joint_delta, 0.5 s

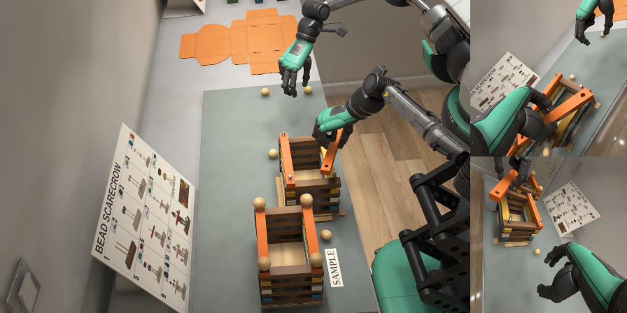R joints 137 76 -119 112 110 -58 -13, 483 -253 1024, -1 1 -100, 70 71 0, 44, tips 15 17 125, 24 76 125, 7 76 126, -10 40 66, -21 39 60. L joints 135 43 -107 126 84 -63 64, 432 33 1048, -1 -1 -100, -92 39 1, 16, tips 15 -30 124, 24 -61 125, 6 -61 125, -10 -40 61, -20 -37 56. Torso joints 225. Base. Camera 624 978 1886, 4 -74 -67, -100 3 -10

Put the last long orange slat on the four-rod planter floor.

R500499500501500501501501t500500500i500500500m500500500r500500500l500500499 L501370491466455392782485t503475491i498512496m500513494r500500500l501500500 B500500500
